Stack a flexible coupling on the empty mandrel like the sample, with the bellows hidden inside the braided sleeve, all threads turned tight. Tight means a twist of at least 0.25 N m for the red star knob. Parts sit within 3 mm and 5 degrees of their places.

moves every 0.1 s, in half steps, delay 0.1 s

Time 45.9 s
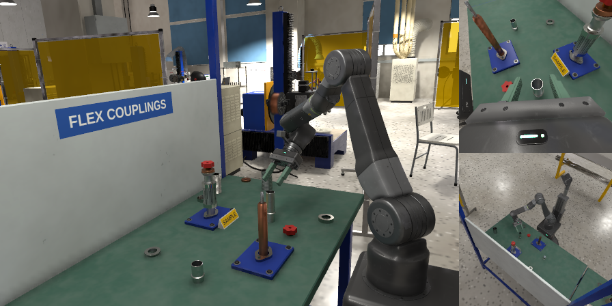C515 R532608545441564451437500577058e583510503

hold
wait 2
R499498496
R500498494
hold
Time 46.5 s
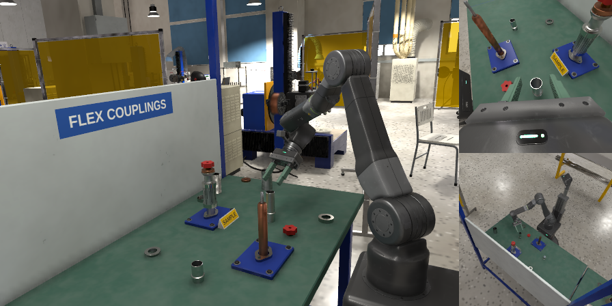C515 R532608546441564451437500578058e583510504

R499498496
R499498497
hold
R497506495
R487522487
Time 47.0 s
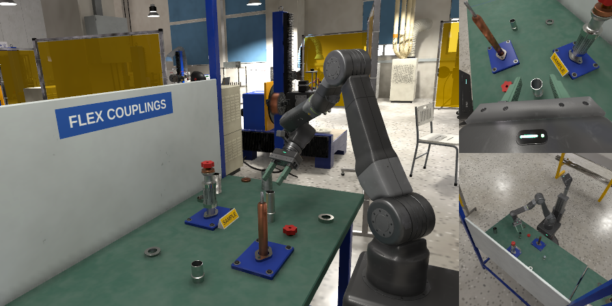C515 R532608545441564451437500578058e583510503

R482542484502502501500
R487562487
R494572492
R497570497
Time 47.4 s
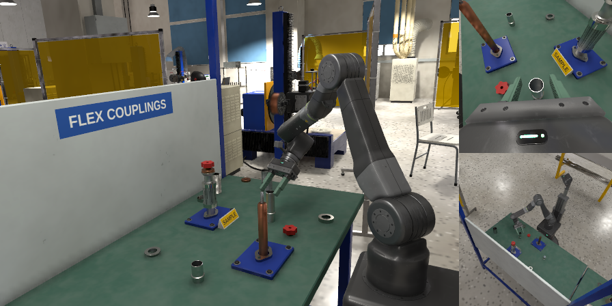C515 R529619543440564452437500578058e580512507

R501558496
R501538496
R501518498
hold
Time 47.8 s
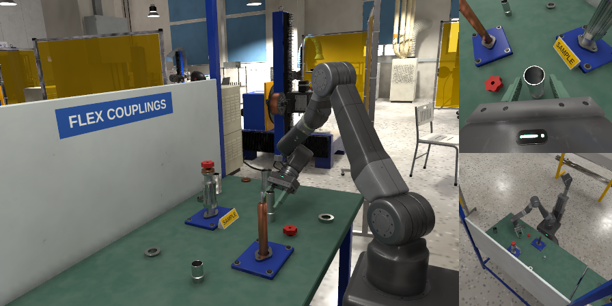C515 R529631543440564452437500578058e577518514

hold
R501498498
hold
hold
R501498498
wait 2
R501498498500500500460
R501498498500500500460
R501500498500500500460
hold
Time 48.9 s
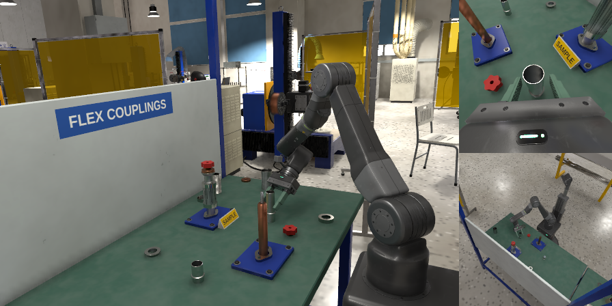C515 R529631543440564452437500578058e577519514

R501498498500500500460
R501498498500500500490
R501488496500500500490
R500468494500498500490
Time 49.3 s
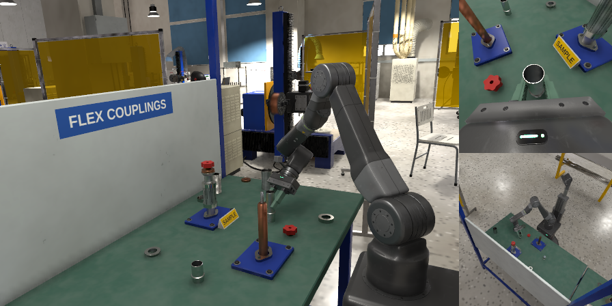C515 R529631543440564452438500578032e577519515

R499442485
R493420464500494500500
R491412440500490500500
R485414423500488500500
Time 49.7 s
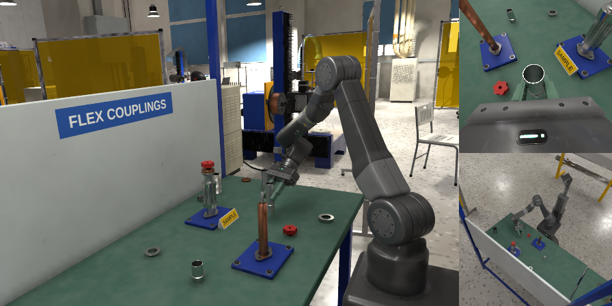C515 R528619539441564451436500576032e579512506

R484416415500488500500
R485418411500486500500
R485420411499486502500
R484422410499486502500
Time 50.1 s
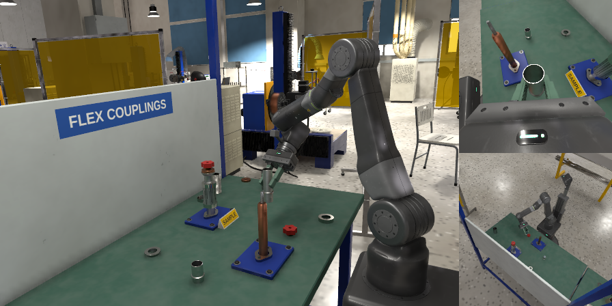C515 R525601521447565446429500570032e584502486

R482422410500484500500
R482422408498484499500
R484426408497486501500
R485432406499486502500
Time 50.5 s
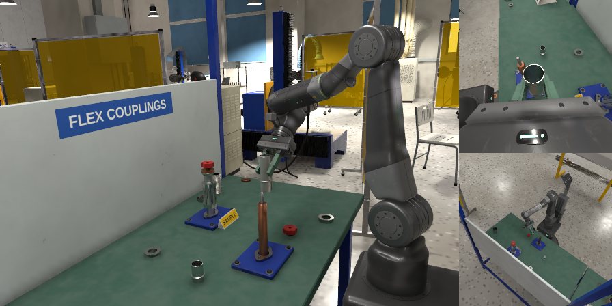C515 R521584501453565440421500562032e591497468

R484444410500486500500
R485466423500488500500
R489486446497490501500
R494500473
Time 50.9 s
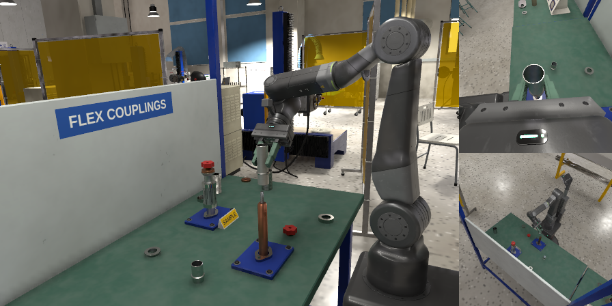C515 R518572482460565436415500553032e599495456

R497506491
hold
hold
hold
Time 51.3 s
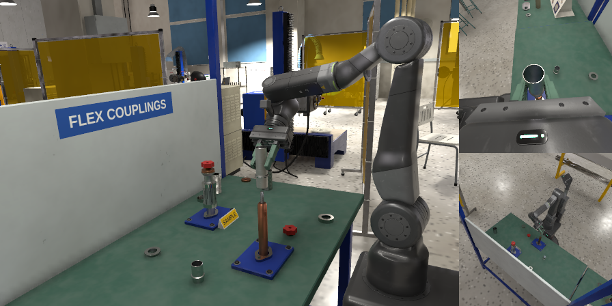C515 R517573478461564434414500551032e600495456

hold
hold
R502500501
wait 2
R500522500502500501500
R500544500
R498552499
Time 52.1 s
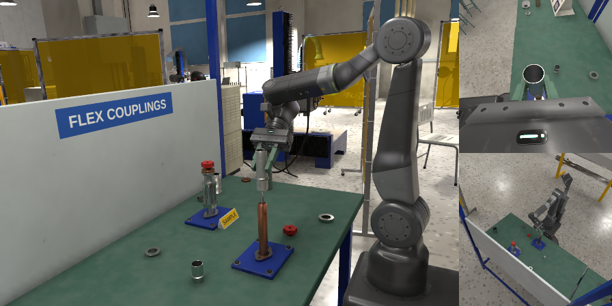C515 R517576478460564435414499551032e599495456

R500550500
R500544500
R500540500
R502554501
